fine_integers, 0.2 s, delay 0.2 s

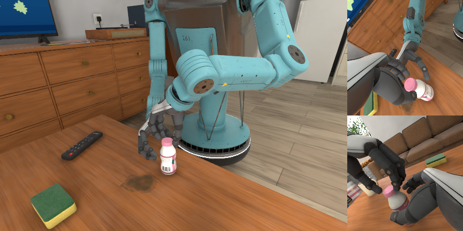R 606 164 510, 19 92 -34, 98 -21 0, 61, tips 15 9 124, 21 85 126, 4 85 125. L 609 182 555, 0 1 -100, 5 100 1, 38, tips 15 -21 124, 24 -75 125, 6 -75 125. Camera 941 481 837, -69 -58 -43, -63 78 -3
60629,16371,50983,-16372,-13284,-11472,6070,1498,923,12419,2105,8485,12555,416,8500,12534,60931,18191,55512,-826,-31385,-88,3833,1523,-2131,12370,2380,-7457,12496,617,-7471,12473

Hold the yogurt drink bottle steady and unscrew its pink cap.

60891,17609,50485,-16405,-13280,-11452,4245,1622,2683,12303,2102,7288,12441,419,7739,12417,60920,18169,54747,-826,-31402,-84,4227,1530,-1780,12462,2377,-7568,12581,617,-7504,12562
